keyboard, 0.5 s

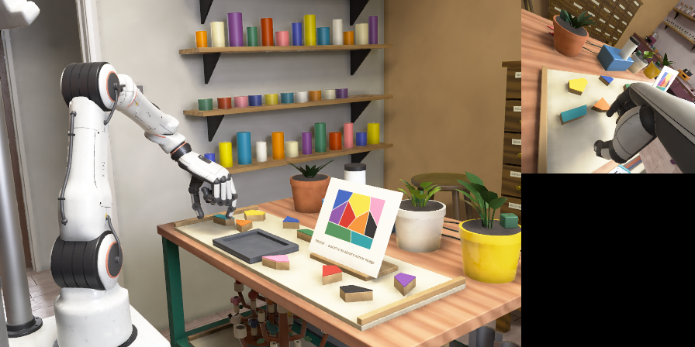R -154 413 1506, 0 100 2, 99 0 -15, 40, tips 21 24 177, 22 109 178, 9 62 106, -14 57 94, -30 56 85. Base. Camera 483, -1 20 98, 100 4 0

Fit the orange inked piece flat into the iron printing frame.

> d24 r3 w3 e2
